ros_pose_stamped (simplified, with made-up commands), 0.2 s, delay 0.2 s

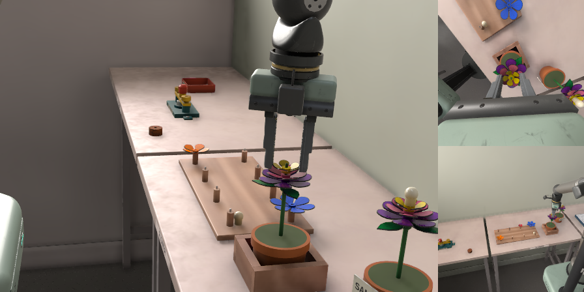R 510 -15 1031, -1 1 -100, 91 -41 -1, 37. Camera 224 -749 1312, 23 92 -32, 97 -23 4
pose: {position: {x: 0.5098, y: -0.0148, z: 1.0315}, orientation: {x: -0.839, y: -0.544, z: 0.002, w: 0.005}}
gripper: {position: 0.0367}

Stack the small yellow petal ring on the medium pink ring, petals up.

pose: {position: {x: 0.5099, y: -0.0148, z: 1.0285}, orientation: {x: -0.839, y: -0.544, z: 0.003, w: 0.003}}
gripper: {position: 0.0348}
